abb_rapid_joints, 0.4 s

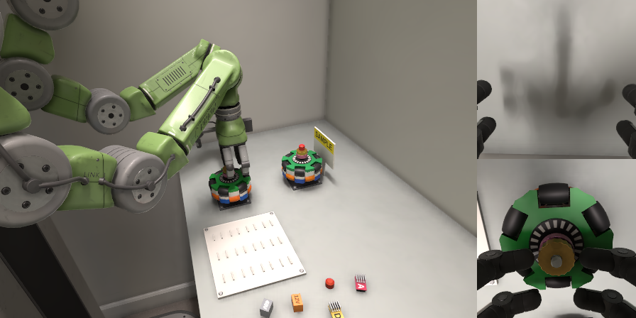R joints -44 3 41 70 118 150 74, 401 113 86, 0 0 -100, 4 100 0, 34, tips 19 -24 131, 18 26 131, -18 21 130, -18 -21 130. L joints 24 -33 73 69 127 139 103, 397 337 75, 0 0 -100, -100 0 0, 113, tips 18 65 147, 18 -65 147, -18 -65 147, -18 65 146. Torso joints 727. Base. Camera 293 -544 513, 15 85 -51, 97 -24 -10
T_ROB_R: MoveAbsJ [-44.0,3.1,40.5,70.0,117.8,150.5,74.4], vmax, fine, tool0;
T_ROB_R: g_MoveTo 33.6;
T_ROB_R: Set_thumb [18.5,-24.1,131.1];
T_ROB_R: Set_index [18.4,25.5,130.7];
T_ROB_R: Set_middle [-18.4,21.4,129.7];
T_ROB_R: Set_ring [-18.4,-20.9,129.7];
T_ROB_L: MoveAbsJ [23.8,-33.0,72.5,68.9,127.1,138.9,103.2], vmax, fine, tool0;
T_ROB_L: g_MoveTo 113.4;
T_ROB_L: Set_thumb [18.4,64.8,146.6];
T_ROB_L: Set_index [18.4,-64.6,147.0];
T_ROB_L: Set_middle [-18.4,-64.7,146.9];
T_ROB_L: Set_ring [-18.4,65.2,146.4];
Set_torso [727.1];
Set_base [0.0,0.0,0.0];

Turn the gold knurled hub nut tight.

T_ROB_R: MoveAbsJ [-46.0,0.7,48.2,62.2,122.4,144.4,28.8], vmax, fine, tool0;
T_ROB_R: g_MoveTo 30.8;
T_ROB_R: Set_thumb [18.5,-23.6,131.4];
T_ROB_R: Set_index [18.4,23.6,130.8];
T_ROB_R: Set_middle [-18.4,22.6,130.2];
T_ROB_R: Set_ring [-18.4,-22.8,130.8];
T_ROB_L: g_MoveTo 113.8;
T_ROB_L: Set_thumb [18.3,64.7,146.6];
T_ROB_L: Set_index [18.4,-64.4,146.9];
T_ROB_L: Set_middle [-18.4,-64.4,146.8];
T_ROB_L: Set_ring [-18.4,65.9,146.3];
Set_base [-0.1,0.0,0.0];
